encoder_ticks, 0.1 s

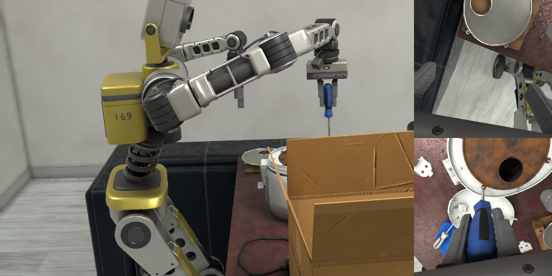R joints 113 1 -105 60 -65 89 -16, 509 16 320, 3 -1 -100, -95 32 -3, 24. L joints 132 98 -120 128 93 -103 31, 287 391 241, 0 0 -100, 0 -100 0, 110. Torso joints 397. Base. Camera 97 -1621 817, 3 94 -33, 100 -6 -7
3332,2062,851,2731,1313,3061,1869,24,3553,3168,680,3502,3103,879,2404,110,397,0,0,2048

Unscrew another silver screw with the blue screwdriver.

3306,2075,885,2739,1279,3071,1557,0,3553,3166,679,3501,3103,880,2404,110,397,0,0,2048
